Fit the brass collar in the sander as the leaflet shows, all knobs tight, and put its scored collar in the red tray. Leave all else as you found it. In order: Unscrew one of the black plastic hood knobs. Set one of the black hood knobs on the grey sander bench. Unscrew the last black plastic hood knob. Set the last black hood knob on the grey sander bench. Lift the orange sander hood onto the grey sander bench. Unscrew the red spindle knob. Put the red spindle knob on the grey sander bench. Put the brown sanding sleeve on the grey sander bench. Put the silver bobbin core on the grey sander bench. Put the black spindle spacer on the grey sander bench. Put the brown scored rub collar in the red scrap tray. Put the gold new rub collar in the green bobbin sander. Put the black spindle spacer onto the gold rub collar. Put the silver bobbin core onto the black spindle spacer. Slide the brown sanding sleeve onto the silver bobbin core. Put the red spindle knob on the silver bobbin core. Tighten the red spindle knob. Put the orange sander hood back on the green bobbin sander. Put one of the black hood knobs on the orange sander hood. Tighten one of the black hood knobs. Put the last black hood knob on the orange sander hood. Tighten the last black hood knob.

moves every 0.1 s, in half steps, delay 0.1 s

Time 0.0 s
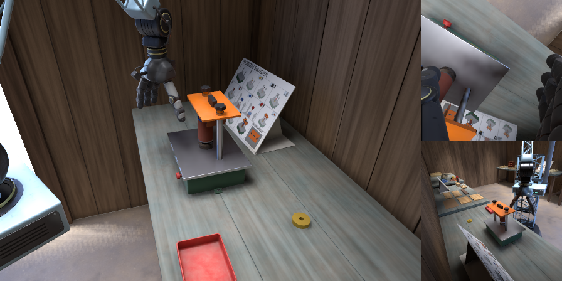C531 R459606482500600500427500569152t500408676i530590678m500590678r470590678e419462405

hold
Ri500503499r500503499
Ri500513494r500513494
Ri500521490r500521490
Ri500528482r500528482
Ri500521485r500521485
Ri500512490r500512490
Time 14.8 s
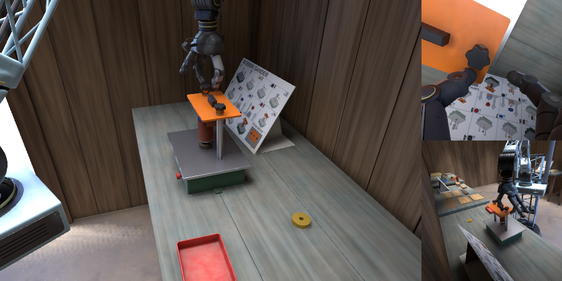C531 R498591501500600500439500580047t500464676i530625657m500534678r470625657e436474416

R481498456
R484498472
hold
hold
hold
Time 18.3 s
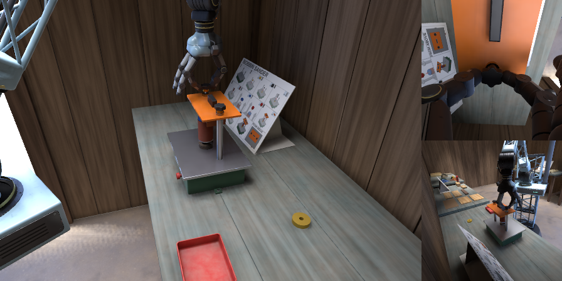C531 R496590495500600500404500471027t500474675i530596676m500524677r470596675e442472405

R500498498
R500486500500504500500
R500474502500508500500
R497472509500514500500
R494478517500520500500
R491492532500530500500
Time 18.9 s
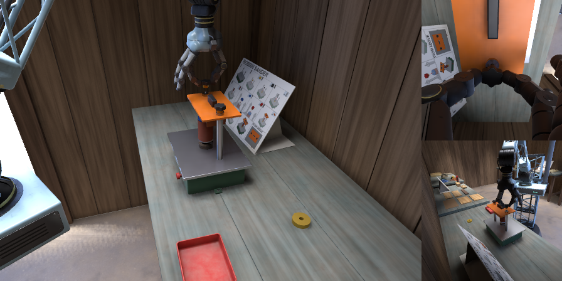C531 R495585496500600500402500479027t500474675i530595676m500524677r470595676e441471406

R486508543500538500500
R484526553500550500500
R483538559500562498500
R481544560500570498500
R482548557500572500500
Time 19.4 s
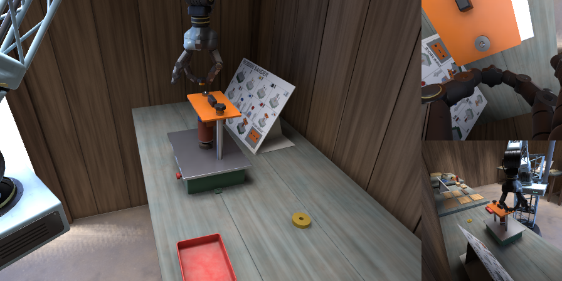C531 R491590509500600500403500525027t500474675i530595676m500524677r470595676e439477419

R485552549502572500500
R486554543502572498500
R487556536502574500500
R490560528502574500500
R494564517500572500500
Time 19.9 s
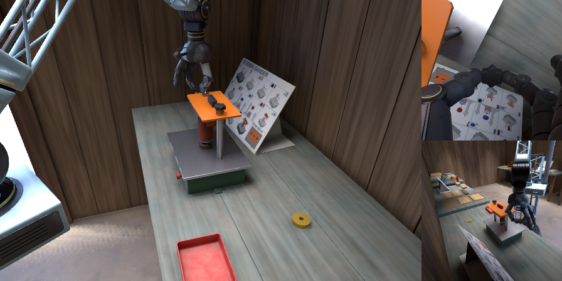C531 R488605522500600500443500582027t500474675i530595676m500524677r470595676e436486434

R495564509500572500500
R499566504502574498500
R500568500502574498500e479526537
R500570498502572500500e480530539
R500572500502572500500e484532539
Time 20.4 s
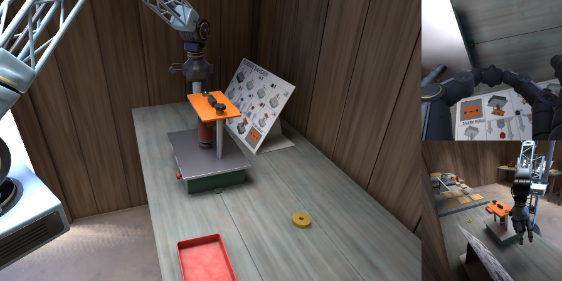C531 R487624523500600499510501600027t500474675i530595676m500524677r470595676e431495445

R500574498502572498500
R500578498502572498500
R500582500500570500500
R500584498500566500500
R500574500502552498500
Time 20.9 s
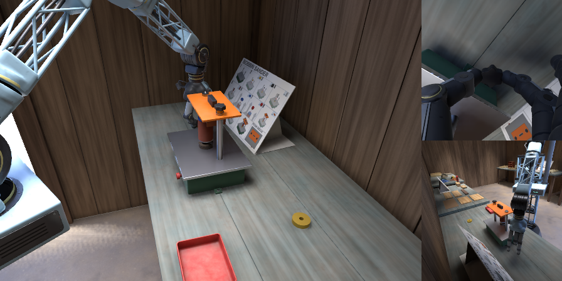C531 R487645524499600499571501571027t500474675i530595676m500524677r470595676e428507456

R500560498502536498500
R500540500502518500500
R500524500t500512496m500482494
R500508500t500504499m500494499
Rt500499500m500501500
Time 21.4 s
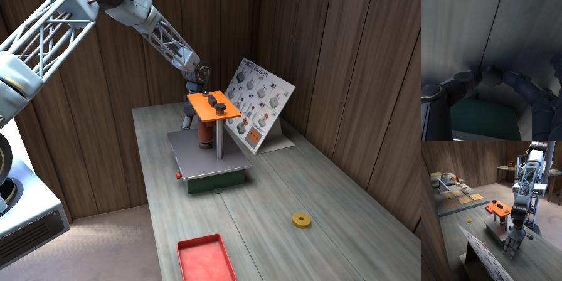C531 R487658523500600500585500553027t500474675i530595676m500524677r470595676e428513460

hold
R500500500t500499500m500500499
Rt500499500m500500499
Rt500497500i500502499m500502500r500502499
Rt500492500i500511495m500507500r500511495
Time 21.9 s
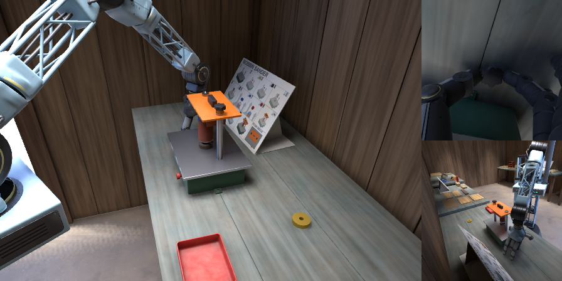C531 R487658524500600500585500553031t500472675i530595676m500527677r470595676e428513460

Rt500490500i500516491m500508500r500516491
Rt500493500i500521488r500521488
Ri500519487m500503500r500519487
Ri500514490m500501501r500514490
Ri500508494r500507494
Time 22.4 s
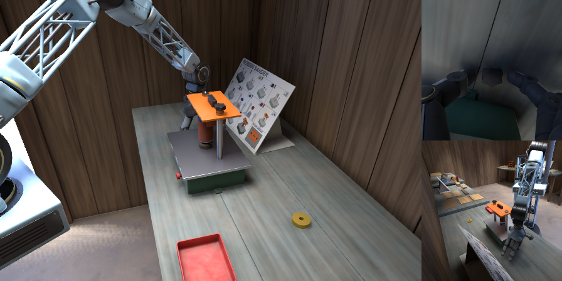C531 R487658524500600500585500553048t500463675i530618662m500534677r470619662e428513460

Rr500504496
hold
Ri500501499
Ri500502498
R500498498t500498501m500502500
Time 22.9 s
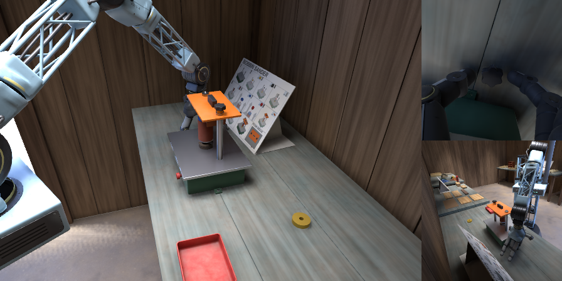C531 R487658524500600500585500553048t500463675i530623659m500535678r470624657e428513460

R500486498t500495501m500505500
R500468500i500503497
R500440500
R500416500t500498500
R501396494500502500500
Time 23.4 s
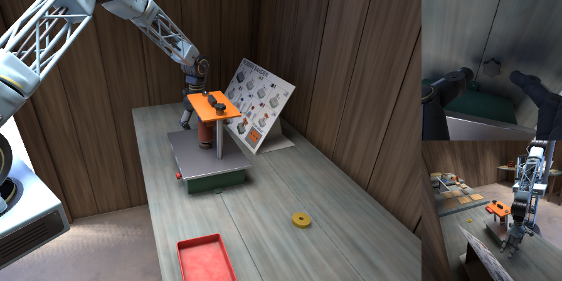C531 R487646523500600500585500553057t500459676i530622659m500539678r470624657e426505456

R505384491
R506378487498502500500
R506380483498504500500e476446461
R507388477e478448459
R510396470498502500500e484450458
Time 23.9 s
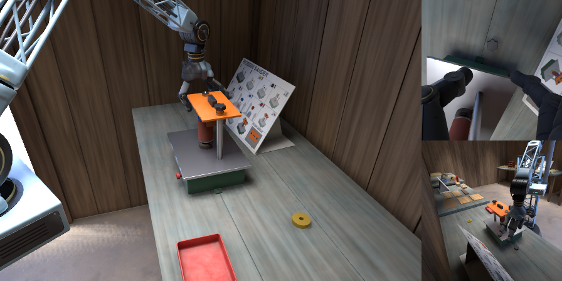C531 R488614519501600501586499551058t500458676i530622659m500539678r470624657e420489444

R513404464498502502500e490454457
R514412459498502502500
R515422453498502500500
R516430447498502500500
R518440443
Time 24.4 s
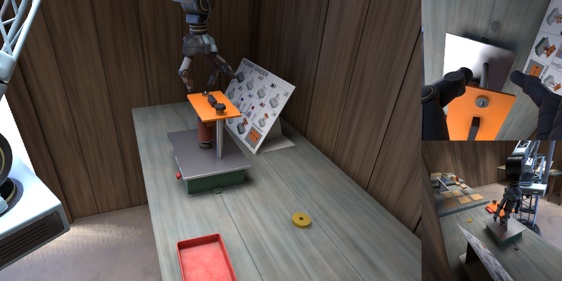C531 R492591507500600500587499549058t500458676i530622659m500539678r470624657e417477432

R521448438498502500500
R522458432
R523466426500504500500
R524476420
R528482415
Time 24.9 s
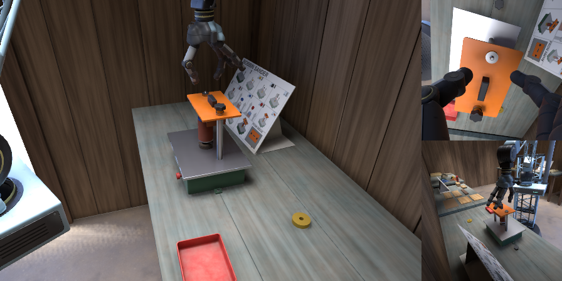C531 R498581488501600501588499547058t500458676i530622659m500539678r470624657e416468418

R529492411498502502500
R531500406
R531510406498502500500
R527514411
R520518432
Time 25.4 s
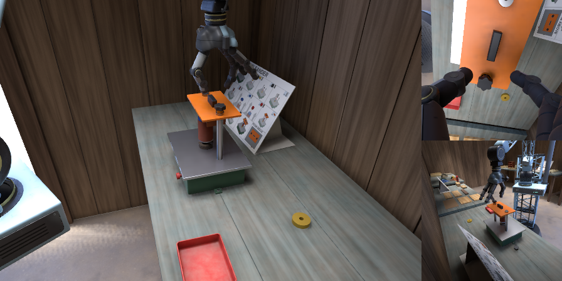C531 R505582463500600500589500546058t500458676i530622659m500539678r470624657e418462407

R513520454
R508530474
R504540489500502500500
R502538498
R500528498e502508516
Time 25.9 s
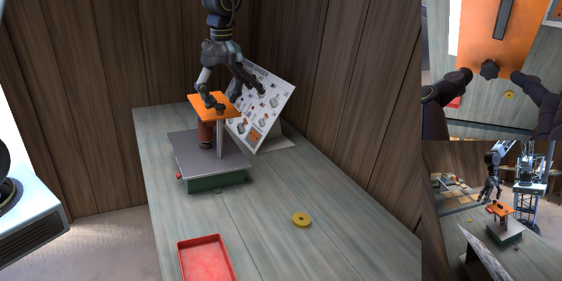C531 R508590456500600500589500545058t500458676i530622659m500539678r470624657e421463407

R500514498
hold
hold
hold
R505500507t500502500i500502498m500498500
